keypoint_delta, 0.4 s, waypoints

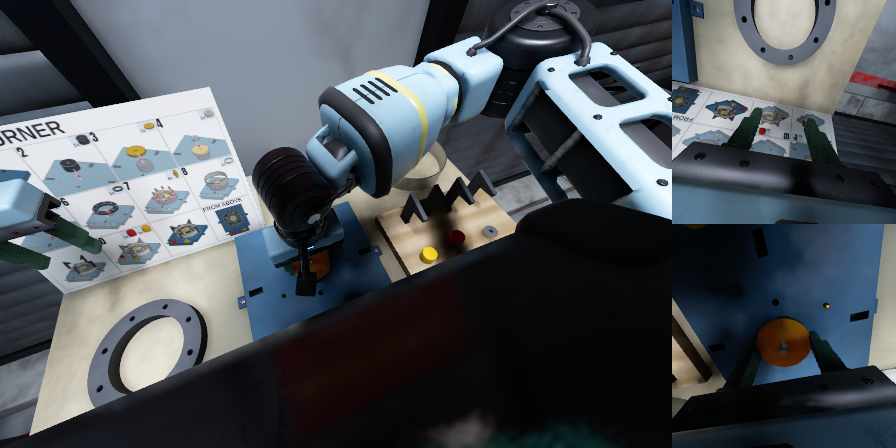R -48 399 166, 0 100 1, -93 0 -37, 66. L -414 314 144, -1 100 0, -93 -1 -37, 60. Base. Head -22 58. Camera 448, 0 85 53, 100 0 0

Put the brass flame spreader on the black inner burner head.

R500500500517500507483500493 L500500500 B500500500 E500500
